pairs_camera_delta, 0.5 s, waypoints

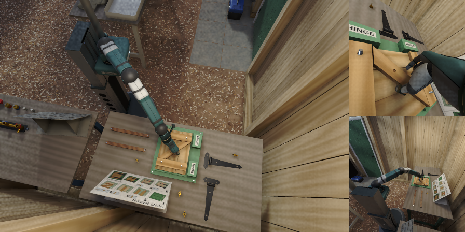R -1 236 1302, 2 37 93, 55 77 -32, 37, tips 15 12 124, 16 83 125, 7 44 74. Base. Camera 2198, -1 -38 -92

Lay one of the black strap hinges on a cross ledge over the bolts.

position x=-42 y=-54 z=-32 rotation rx=+3.6 ry=+19.7 rz=+11.7 grip=-1 thumb thumb_x=+0 thumb_y=+0 thumb_z=+0 index index_x=+0 index_y=-1 index_z=+0 middle middle_x=+0 middle_y=+0 middle_z=+0 | base forward=+0 left=+0 turn_left=+0.0
